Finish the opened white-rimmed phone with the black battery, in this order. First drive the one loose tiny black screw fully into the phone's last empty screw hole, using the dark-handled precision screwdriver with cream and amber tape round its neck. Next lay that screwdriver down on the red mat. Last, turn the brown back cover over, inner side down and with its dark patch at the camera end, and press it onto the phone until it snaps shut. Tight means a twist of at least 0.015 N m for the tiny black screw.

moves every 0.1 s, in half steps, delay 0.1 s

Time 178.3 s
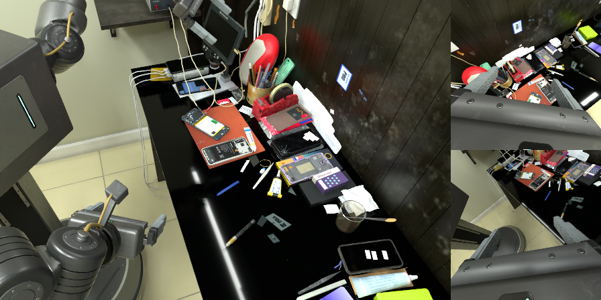C549 R462648337512566574598503481110e403621252 L503629473577562488467523409110e409587528

hold
R500496500 L500496500
R500484500e500484500 L500484500e500484500
R500468500e500468500 L500468500e500468500
R498454501e500456500 L498454501e500456500
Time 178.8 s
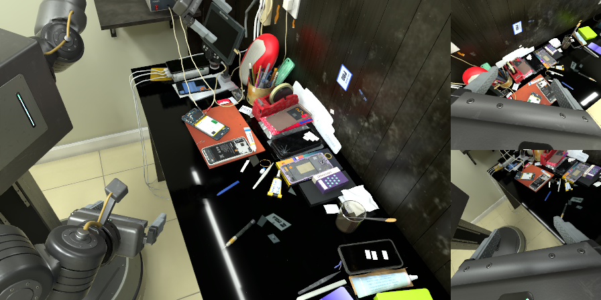C549 R462646337512566574598503481110e403620252 L504626473577562488467523409110e409586528

R498446501e500450500 L498446501e497450499
R500444500e501448502 L500444500e497448497
R500450500e500452500 L500450500e499454498
R500460500e500458500 L499458498e500458500
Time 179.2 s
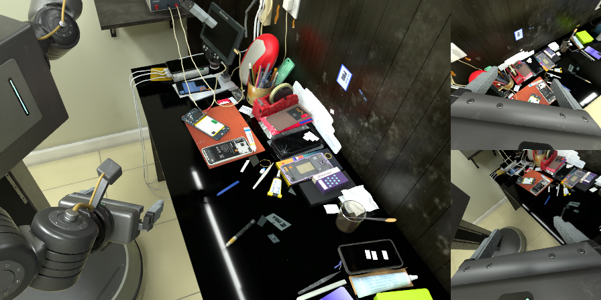C549 R462636337512566574598503481110e403610253 L503617473577562488467523409110e409575527

R500462500e500460500 L500462500e501460502
R500456500e500458500 L500458500e500456500
R499458498e500458500 L500458500e500458500
R499458498e500458500 L499458498e500458500
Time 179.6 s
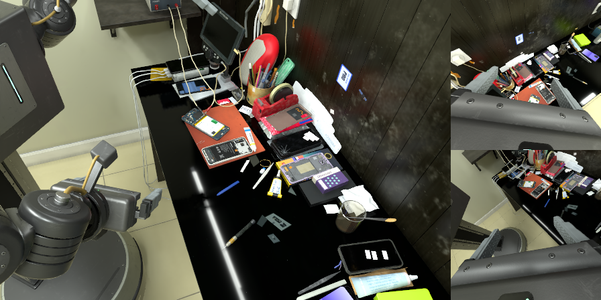C549 R462626337512566574598503481110e403601253 L503607473577562488467523409110e409567527

R500464500e499462498 L499462498e503462501
R500472500e499468498 L500472500e504468505
L500488500
L500498500
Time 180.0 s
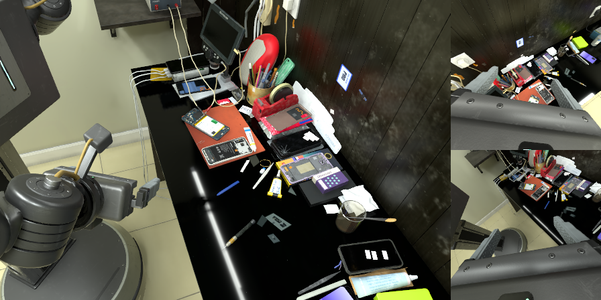C549 R462620337512566574598503481110e403593252 L503600473577562488467523409110e409559528

hold
R500496500
hold
hold
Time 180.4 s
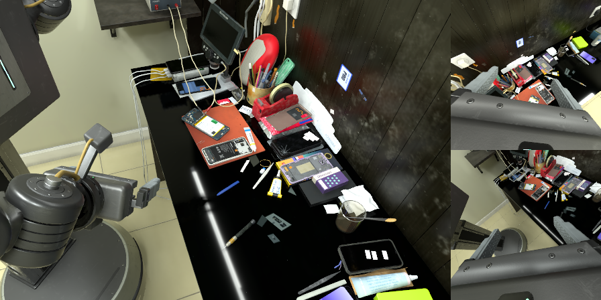C549 R462620337512566574598503481110e403592252 L503600473577562488467523409110e409558528

L501500502
L501506504496498501500
L506516509493494503500
L510528515487488505500
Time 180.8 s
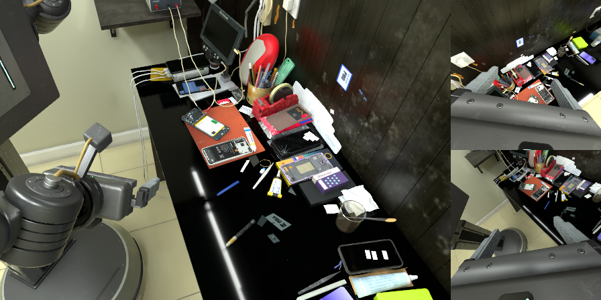C549 R462619337512566574598503481110e403592252 L504601473577562487467522408110e410559528

L513542521484482508500
L515556522478478511500e526542516
L518572523475476514500e533556519
L520586522472472515500e539562517
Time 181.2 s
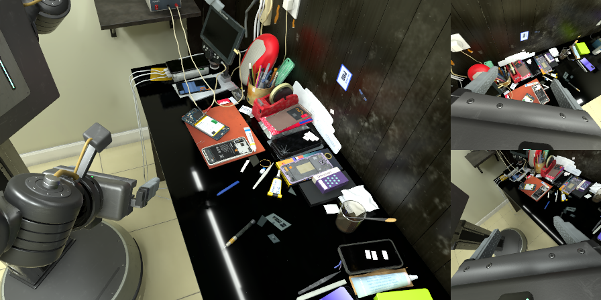C549 R462619337512566574598503481110e403592252 L506609477575565489477510403110e413564530

L519600521472470517500e543562511
L515614511472468522500e549572511
L512624502473466524500e559574503
L508632493475464525500e567574495
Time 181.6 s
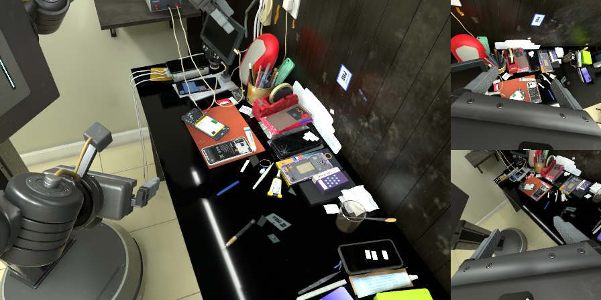C549 R462619337512566574598503481110e403592252 L510633481567573490501485401110e422578533

L504638483481466527500e573576489
L499638475485468527500e580576479
L493634466491470525500e580570473
L489628461496472523500e582566461
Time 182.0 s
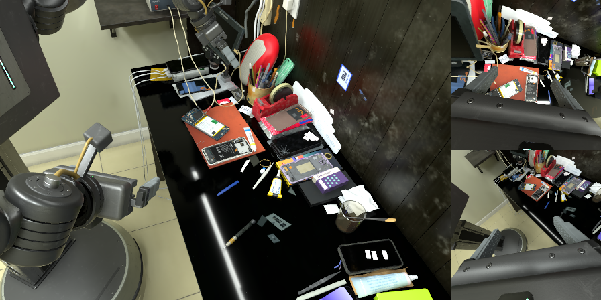C549 R462619337512566574598503481110e403592252 L511661477554584494529474408110e436594531

L486622460502474521500e585562454
L485608463507478517500e583550448
L485598467510482513500e578540441
L492578473513484506500e575528438
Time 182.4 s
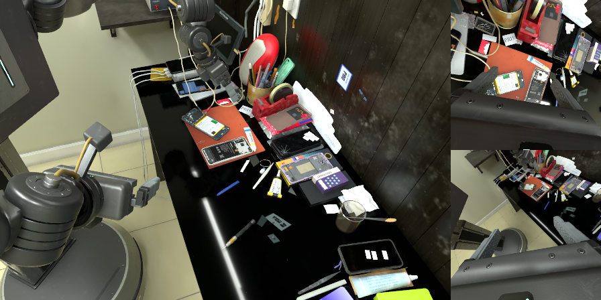C549 R462619337512566574598503481110e403592252 L508686469542590503548481414110e453607522

L493566481519488503500e573520435
L499550487521490498500e569514434
L506538493519492495500e561502431
L511526500520494492500e554500436
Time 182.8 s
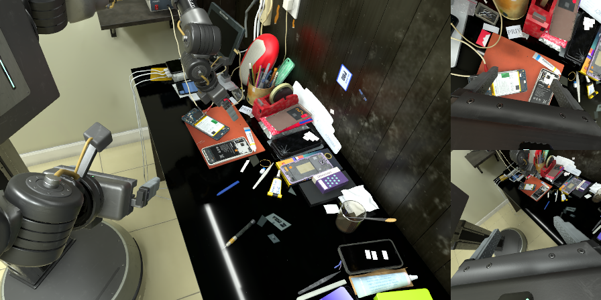C549 R462619337512566574598503481110e403592252 L508699466541589518555492417110e468611509

L517514504520498490500e547492439
L519506505517500489500e536492445
L522498506515500488500e531488453
L520494507512500487500e525488460
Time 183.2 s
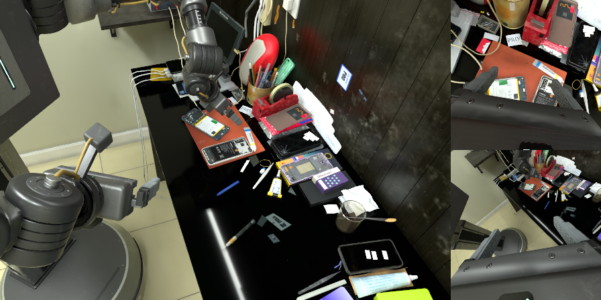C549 R462619337512566574598503481110e403592252 L512701466547583530556498417110e478610497

L517494506511500489500e522492468
L513494506508500493500e512494471
L508496503505500496500
L504496500503500497500
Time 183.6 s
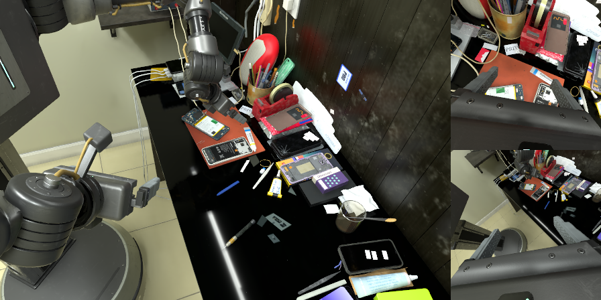C549 R462619337512566574598503481110e403592252 L515700468553577535556500417110e483608490

hold
hold
L501504502500500500460
L507516506500500500460
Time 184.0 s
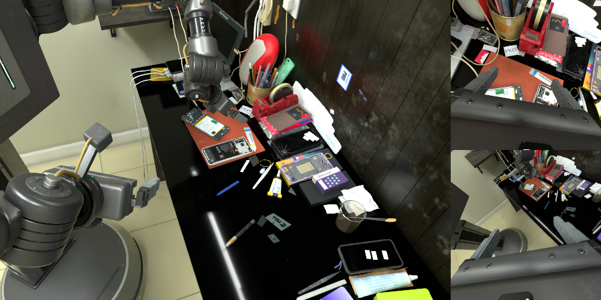C549 R462619337512566574598503481110e403592252 L516700467553576536556500417110e483608489

L513530512500500500460
L518542514500500500460
L521548515498500501460
L523548515498500501460
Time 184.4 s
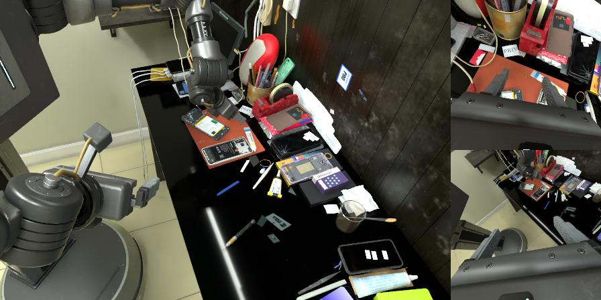C549 R462619337512566574598503481110e403592252 L518706469553576537556500417069e482611490

L521546515500500500460e489530515
L517540515
L513532512
L509516505
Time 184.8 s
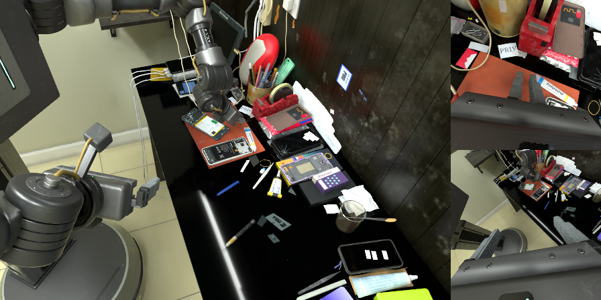C549 R462619337512566574598503481110e403592252 L523716473553577537557501418014e480617492

L503506501
hold
hold
hold
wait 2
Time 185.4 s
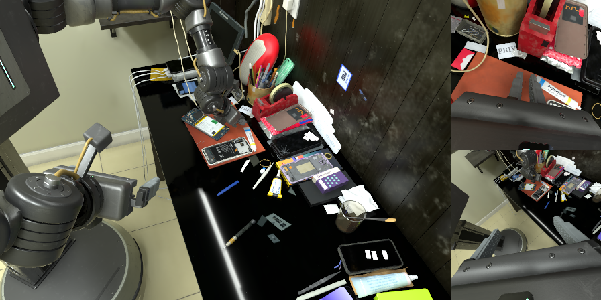C549 R462619337512566574598503481110e403592252 L524718473553577536556500417014e480618492

L499500498
L499504496
L499508496
L499508498
L500506500
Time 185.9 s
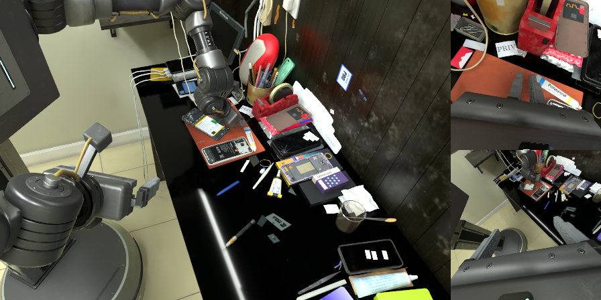C549 R462619337512566574598503481110e403592252 L523719473553577536556500417014e480618492

L500504500
L500504500
L500504500
L500504500
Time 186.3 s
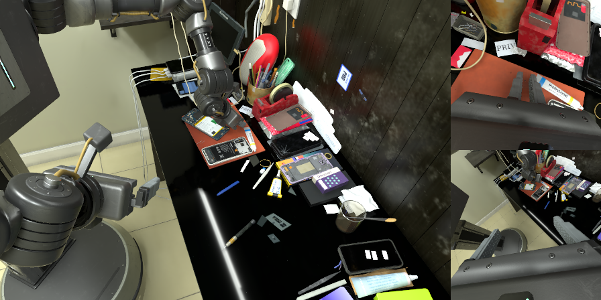C549 R462619337512566574598503481110e403592252 L523720473553577536556500417014e480619491

L500500500
hold
hold
hold
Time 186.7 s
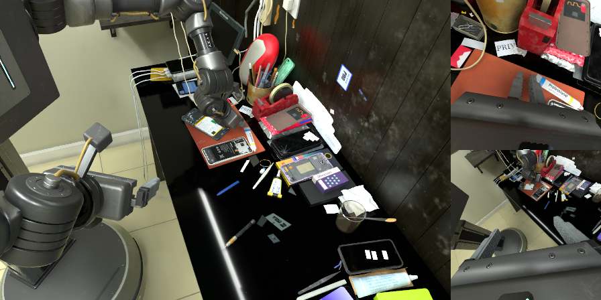C549 R462619337512566574598503481110e403592252 L524720473553577536556500417014e480619491

hold
hold
L501498502
hold
hold
hold
hold
hold
hold
hold
hold
L500498500
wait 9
L498500501
hold
hold
hold
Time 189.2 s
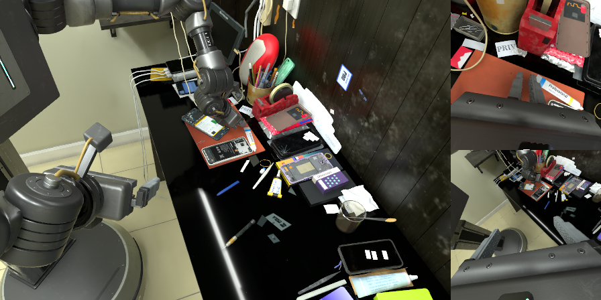C549 R462619337512566574598503481110e403592252 L524719473553577536556500417014e480619492

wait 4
L500500500495494498500
L500500500491488495497
L500500500491490495500
L500500500497496497500
L500500500500500500497
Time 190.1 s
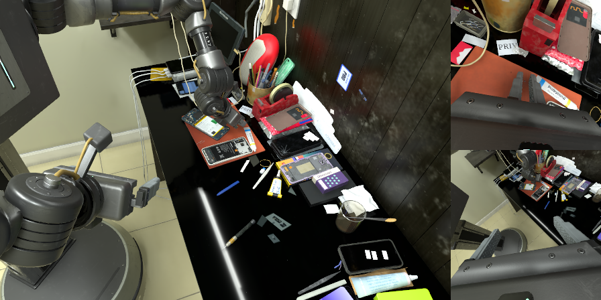C549 R462619337512566574598503481110e403592252 L524719473553577536561495421011e480619492

hold
L500498500500500500497
hold
hold
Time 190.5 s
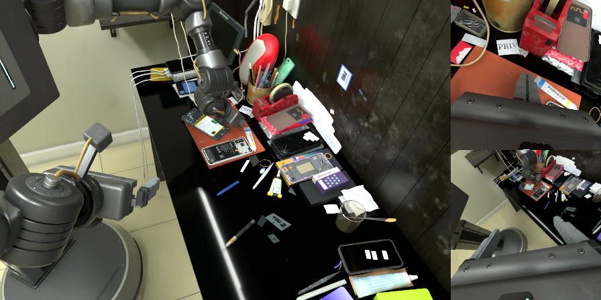C549 R462619337512566574598503481110e403592252 L524719473553577536561495421002e480619492

hold
hold
L499482498
L498468494
L495470476501498502500
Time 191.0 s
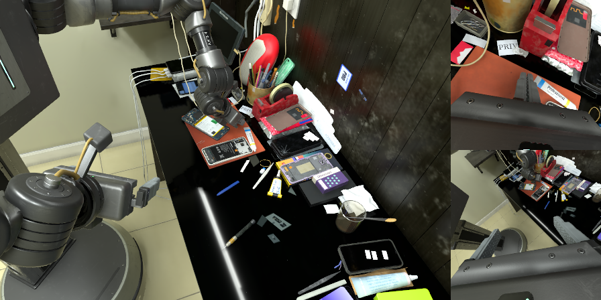C549 R462619337512566574598503481110e403592252 L524718473553577536561495421002e480618493

L493480455503496501500
L491490433505494502500
L487498423505492502500e545510396
L487500430503492503500e540498394
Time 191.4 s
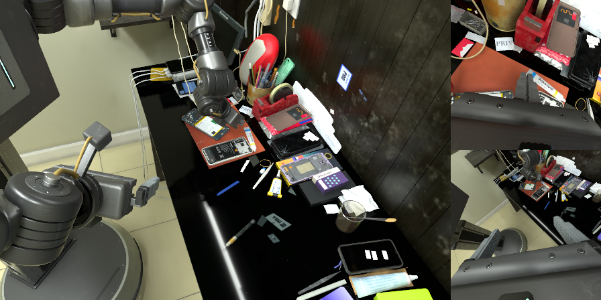C549 R462619337512566574598503481110e403592252 L522714465551577538563496422002e484619485

L491500443503494503500e531492408
L494506462503496503500e519498433
L495514476503496501500e511504453
L498510490
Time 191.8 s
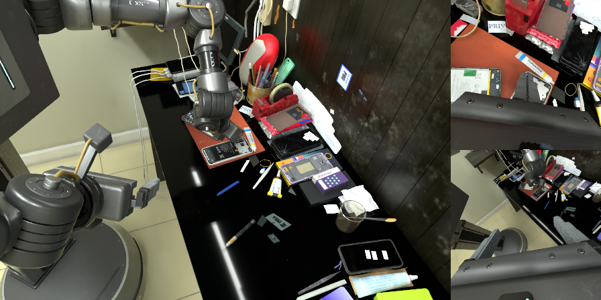C549 R462619337512566574598503481110e403592252 L520714453548577542566500425002e491618467

hold
hold
hold
hold
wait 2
